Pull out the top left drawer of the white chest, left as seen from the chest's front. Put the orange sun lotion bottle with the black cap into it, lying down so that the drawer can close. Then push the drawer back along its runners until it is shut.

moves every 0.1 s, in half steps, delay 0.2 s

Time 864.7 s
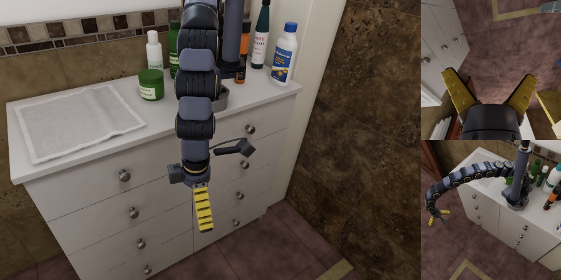C539 R497601330499600500530500405088e498526372

hold
R496500505500502500500
R488504516501506503500
R471510532502514505500
R456518550505524509500
R445522562505530512500
R439524570505532513500
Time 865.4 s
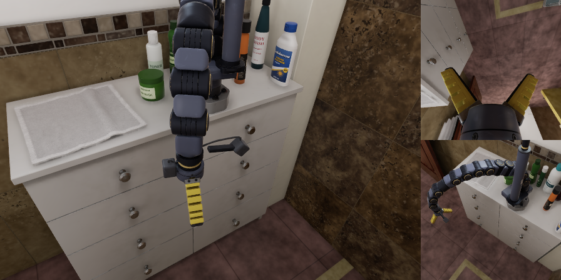C539 R491603337496600501519502402088e495524374

R436524571505532513500
R435524573505532513500
R435524573505532512500
R436524571505532512500
R438524572506532514500
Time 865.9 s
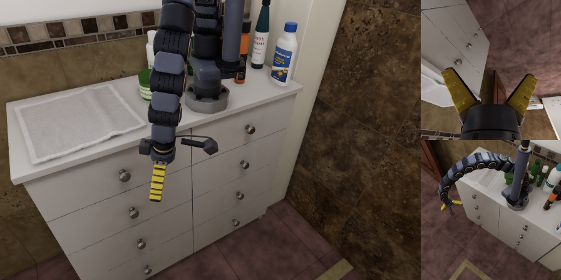C539 R475609355486599508491507401088e489522379

R438524572506532514500
R438526568505532513500
R442532568505534512500
R448538561505532512500
R452544552505532513500
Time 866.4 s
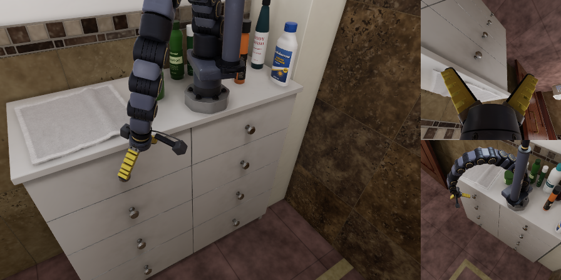C539 R456617376478595520457509410088e479526384

R457554543505532513500
R464564536505532513500
R472574529505532513500
R479582521505532513500
R484586514504532511500
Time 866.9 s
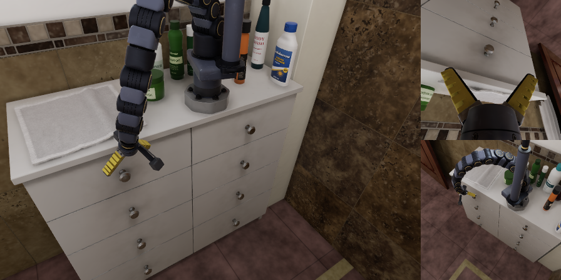C539 R446631387474592530433506426088e472538385

R488586512504530511500
R491570505502524510500
R494546504503516508500
R495524502
R497510501500502500500
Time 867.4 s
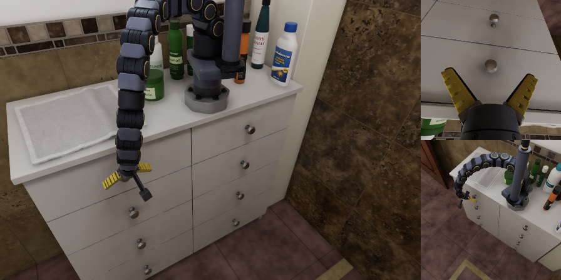C539 R442653390475587541415500447088e460565386

hold
R500498500
R500498500500500500494
R498502504
R495508511500500500481
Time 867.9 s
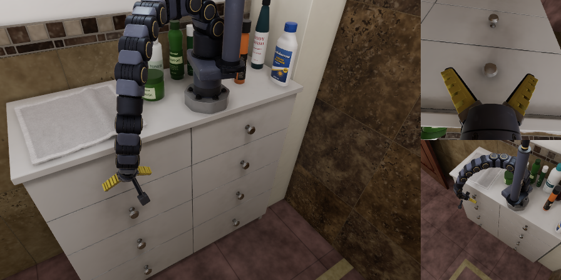C539 R441654391475587541415500448088e460566386

R489514519
R481518526500500500488
R478520527
R481522524499500502495
R488520521
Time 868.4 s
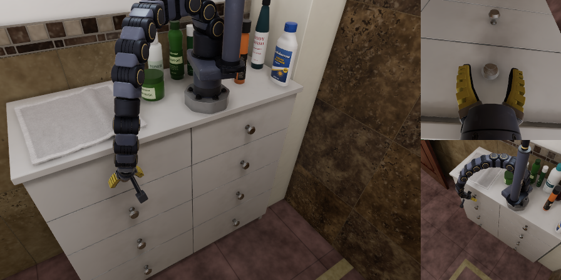C539 R438658396475587542415500448061e456569389

R493514514500500500500
R496508507
R498502504
hold
R500500500500500500460
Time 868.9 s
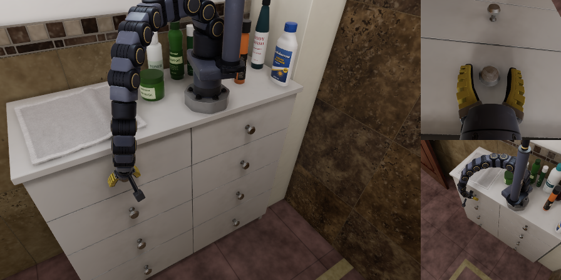C539 R436662399475587541415500448058e454572391

R500500500500500500460
R500500500500500500460
R500500500500500500460
R496500498500500500490
R496500498500500500490
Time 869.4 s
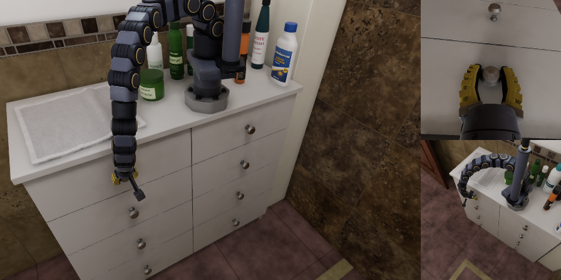C539 R436662399475587542414500448035e454572391

R499500497500500500490
R503500490
R510500480
R522500460496498498500
R534500439493498496500
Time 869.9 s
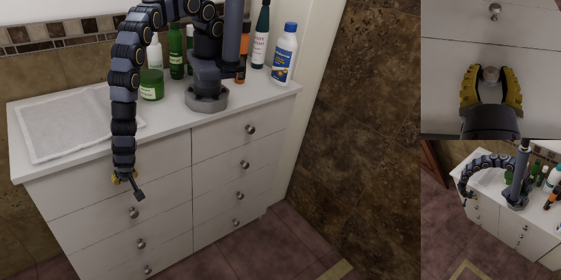C539 R436662399475587543414501449036e454572391

R545500422488498497500
R547500418489498495500
R544500419491500496500e533506469
R545500417489498495500e539504461
R544500419489498495500e541504462
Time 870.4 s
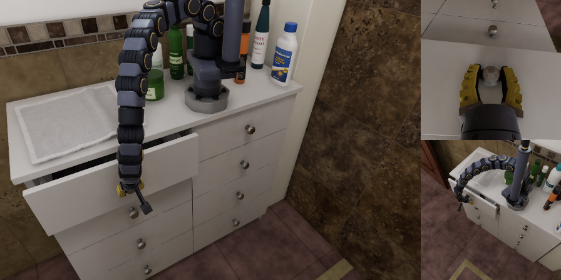C539 R444662386477589539414501449036e459573387

R544500419489498495500e542506465
R544500419489498495500e544508466
R541500420489498495500e544512470
R540500424488498497500e542514474
R533500434488498497500e534514481
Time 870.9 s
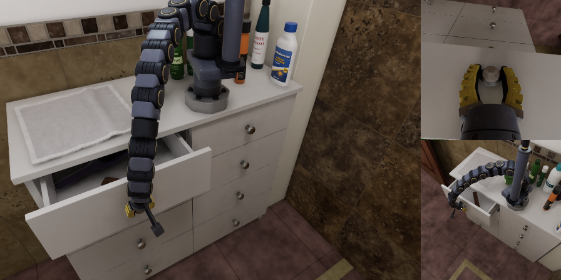C539 R456662368481592534414501449036e469575377

R523500449e524512487
R513500464e515510492
hold
R503500481494498499500
hold
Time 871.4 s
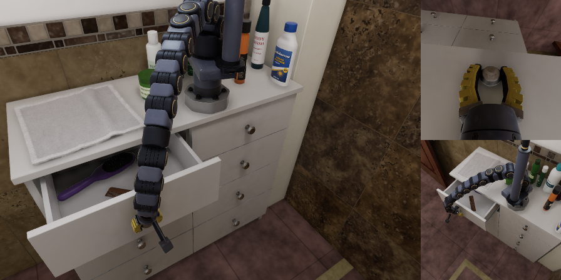C539 R462662357483594530414501449036e477578373

hold
R501500489496498500519
R501498494
R504490495
R509474487499500497500
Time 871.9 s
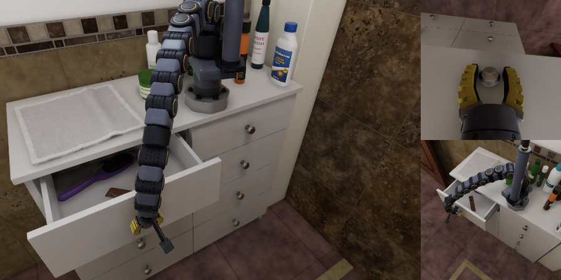C539 R462661356483594528415500448054e477577373

R519456476498496490500
R525446472498492481500
R525456481497488474500
R520472496497486470500
R520476505496486467500
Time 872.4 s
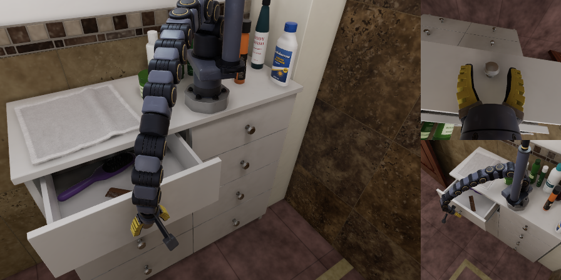C539 R467652352491596526417507444058e477570371

R521474508494486466500
R519470511494484466500
R519468516494484466500
R519464525493484468500
R516458535493482468500
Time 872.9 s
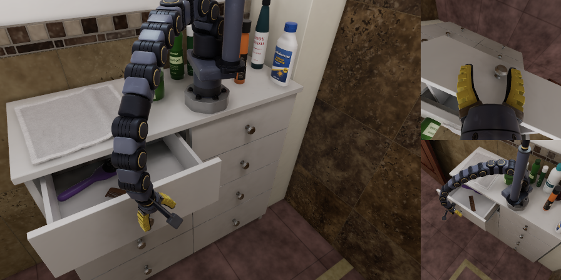C539 R472644354517596522432528432058e469561374

R514456545493482468500
R512454557493482468500
R510450570492482467500
R507452581493482470500
R504456591494482472500
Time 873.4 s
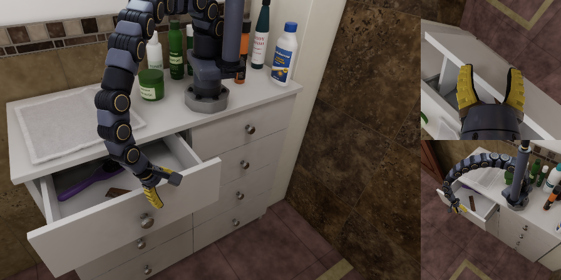C539 R476633367542588521455541421058e461550381

R501460598495484473500
R501466603496486476500
R499468602495486478500
R499470602495486478500
R496472603496488480500
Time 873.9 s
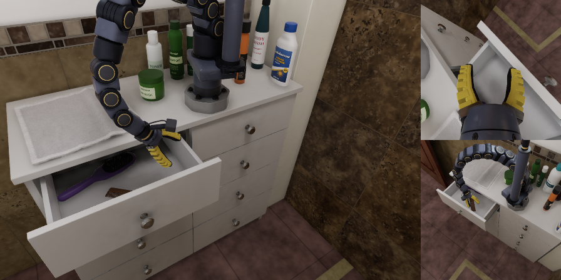C539 R477622393559577523477544413058e455538391

R497474606498488481500e453488555
R497474606496490480500e450490560
R497474601495490482500e457492561
R496474603496490485500e460494563
R496476603495490484500
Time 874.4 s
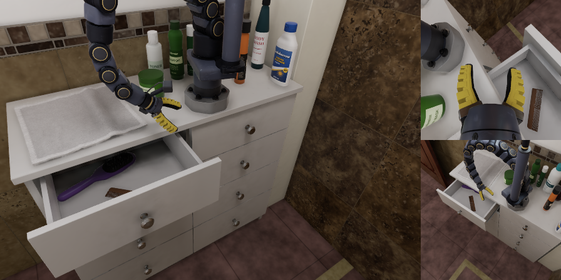C539 R476613424571565527495542410058e442533409

R497476606495490482500
R498476604497490483500
R500476605497490483500
R503480604495490482500
R503484604495490482500
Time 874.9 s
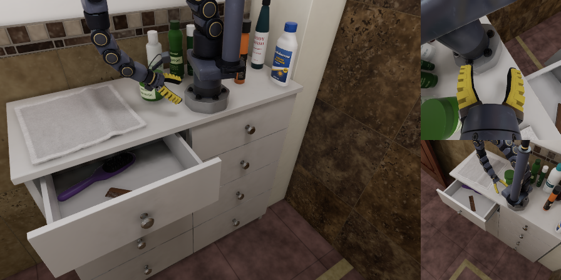C539 R476606453579554530510538408058e431532429

R508486606496490480500
R513490605494492479500
R525498604494492477500
R536504600494490475500
R553506586494490472500
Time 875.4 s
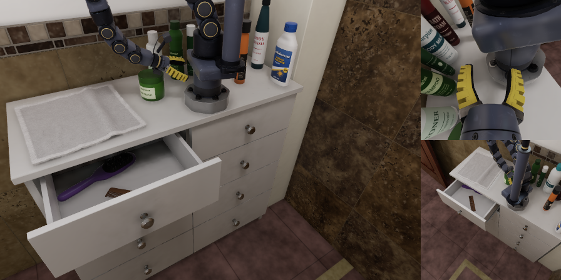C539 R480603482585539534523529407058e423539451

R571508573490492471516
R586508556488494470500
R595506538488496470500
R599502526490498471500
R591498518491502473500
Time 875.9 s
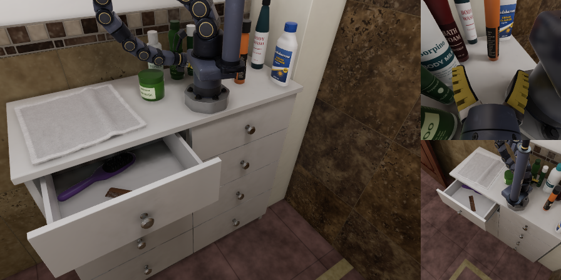C539 R501605500592518536534511407075e424562466

R568500511494502481500
R542498505495502488500
R521498503
hold
hold
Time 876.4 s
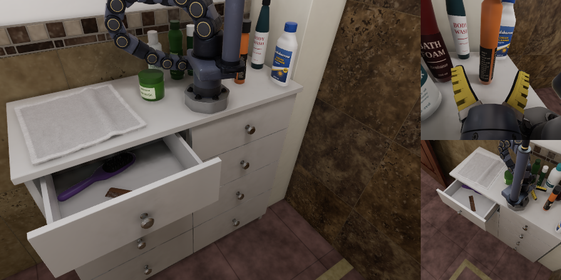C539 R517604503594505534534500406075e430577471

hold
R510500507502500496500
R522500515502502492496
R540500522503502490500
R552498526504502491488
R553498524504502491500
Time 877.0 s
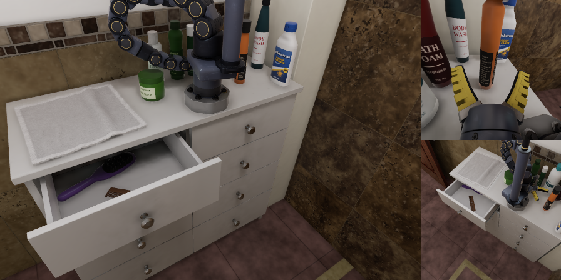C539 R522604506594500533533500406072e434581476

R548500517501500494494
R539502512500498496500
R527500509
R513500504
hold
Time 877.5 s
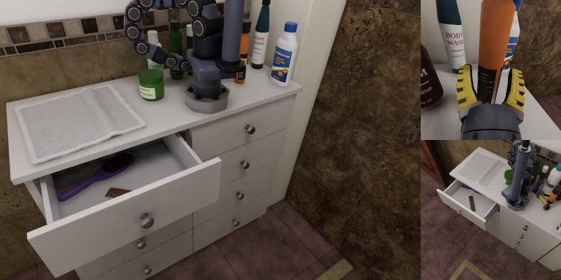C539 R533604510594494533533500405060e443587482

hold
R500500500500498500460
R500500500500498500460
R500500500500500500460
R500500500500500500461
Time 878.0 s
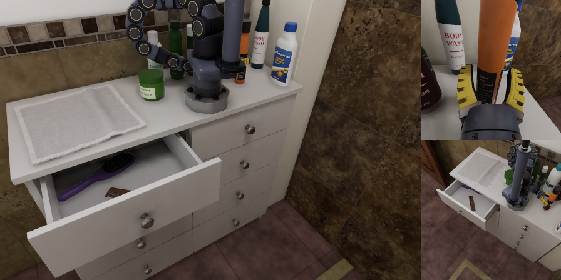C539 R534604511594494534534500406049e444587482

R497498501
R492486498503500495500e489496508
R487472498504502491500e485494513
R486468497505502489500e484490505
R486468497503500488500e487492500
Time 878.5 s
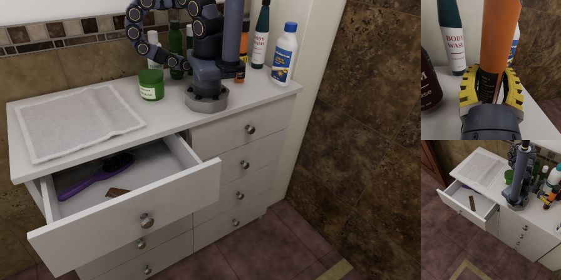C539 R533602510594491533533500406038e443587483

R490480497
R496494498501500498500
hold
hold
R487498500499500502500
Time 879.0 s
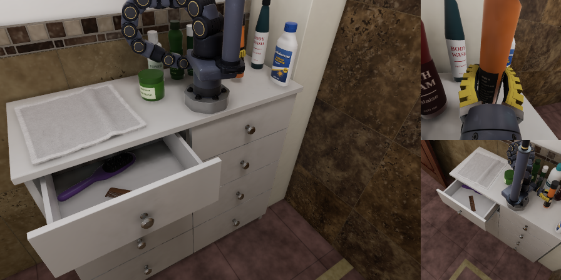C539 R531597510593485533533500406038e440586483

R468494498498500504500
R440490495497500505500
R418486491494498508500
R404480486492498512500
R401472483491498513500
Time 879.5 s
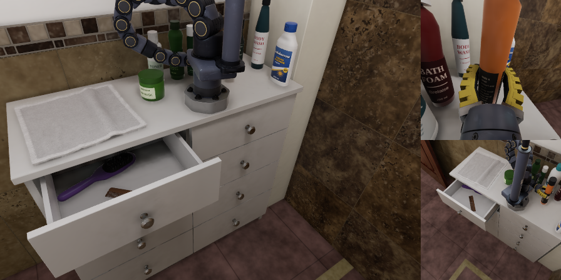C539 R518595508594490533534499406038e431575480

R402466477490496515500
R403462470489496519500
R408460461487496522500
R413462451486496524500
R420466441486496524500
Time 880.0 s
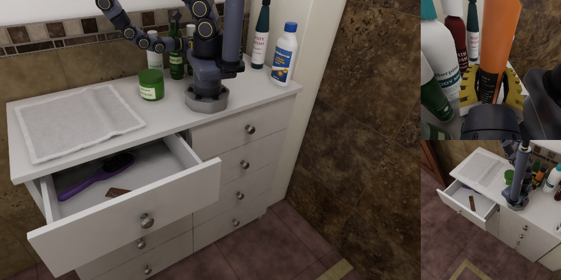C539 R492586501593510537537495407038e423540469

R427472431486498524500
R435480419486498524500
R441492411485498526500
R449504408486498524500
R457514406486498524500
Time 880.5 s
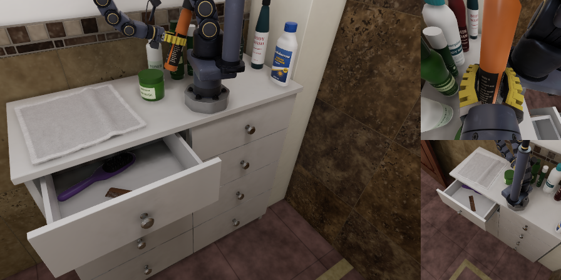C539 R474580483586534537542492409038e428517459

R463524404488500525500
R467532404489502523500
R472536402489502523500
R477540402490502524500
R480542404490502524500
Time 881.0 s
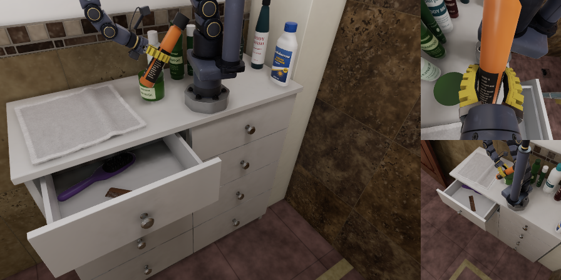C539 R463587455574559532545491411038e432510442

R485544404490502524500
R487548404490502524500
R489548405490504524500
R488550407490504524500
R487554409490502524500
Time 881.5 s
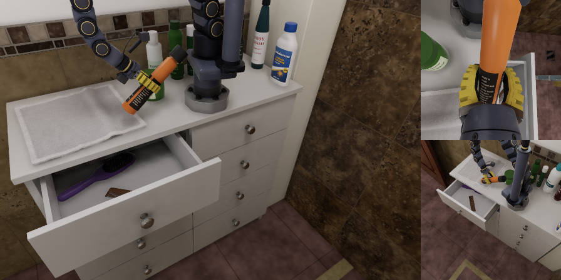C539 R459599428559577525546493411038e437514424

R486560411490502524500
R486562415490504524500
R481568420490506524500
R479574425493506523500
R476580435492506525500
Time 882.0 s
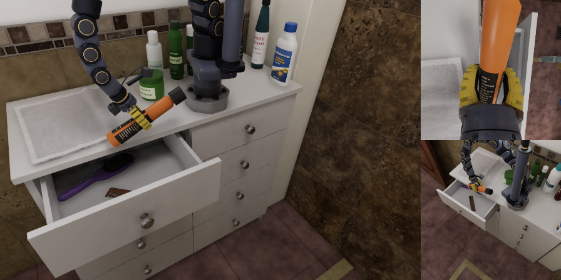C539 R455613406543588517545495411038e441521410

R475584443492506525500
R469590449493506523500
R472594457494506522500
R470596465491506522500
R475600474492506521500
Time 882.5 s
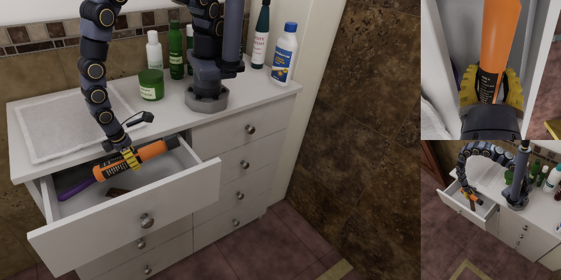C539 R448636390524596510542499409038e444539397

R482604482493506519500
R487602489494506517500
R493588496497504512500
R497568496496502507500
R502546501
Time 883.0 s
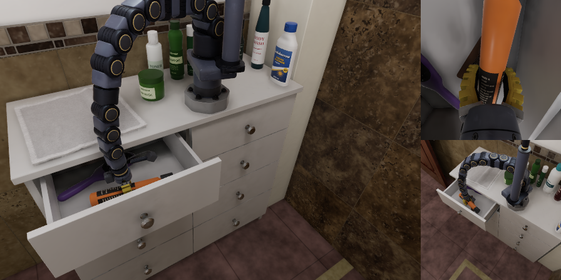C539 R443665384507600503537500407038e445568393

R500526500
R500512500
R501508503
hold
hold
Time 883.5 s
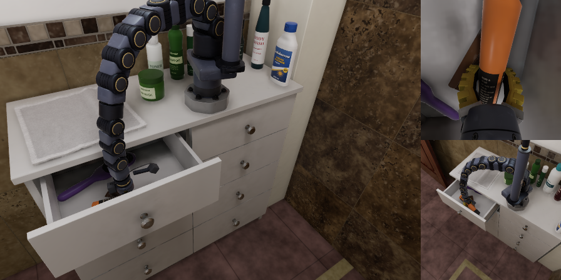C539 R443671383506600502537499407038e446574393

R503504504502500501514
R503498504
R501486503
R500466500
R500438500
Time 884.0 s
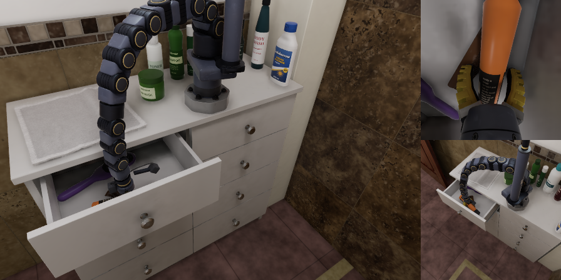C539 R443670383506600503537500407058e446574393

R498414499
R501400498501496498500
R501394494499492497500
R504394493501492498500
R510396485500492500490
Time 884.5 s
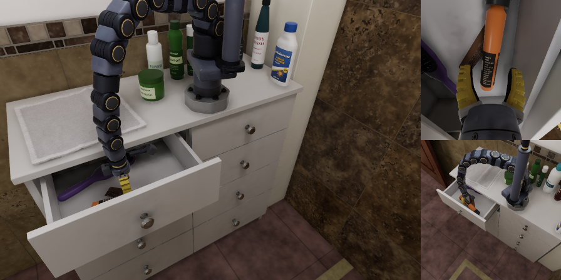C539 R443649383506600503538500408059e447556392

R523410467500492500500
R536426444501490498473
R548454425500492500500
R557480416500492500476
R560498414501494498500
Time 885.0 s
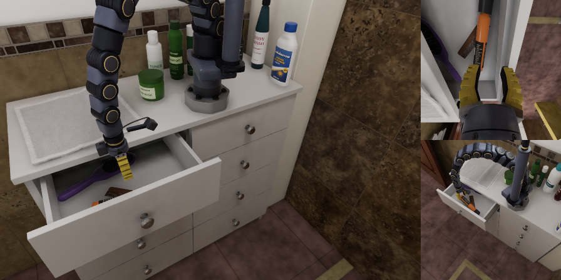C539 R451624372506600503546500411033e460531388

R561508412501494498481
R554528417500494500500
R545554431
R528580456498498499500
R514598480498498499500
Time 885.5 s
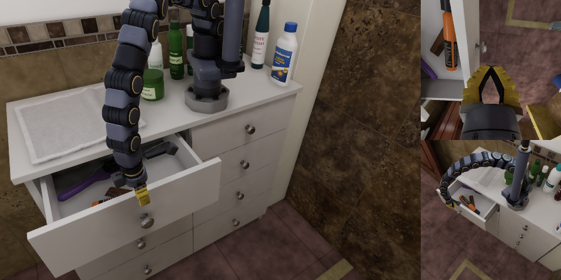C539 R465628351506600504551501414000e469539379

R503608499
R496606507
R489586519
R480560532
R472528544
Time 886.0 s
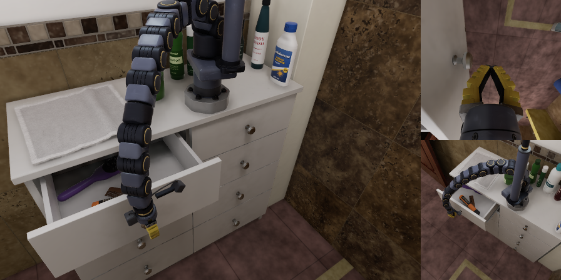C539 R467656348507600504552500414000e468569376

R467510553
R457504570
R451502578
R451502578
R450502580
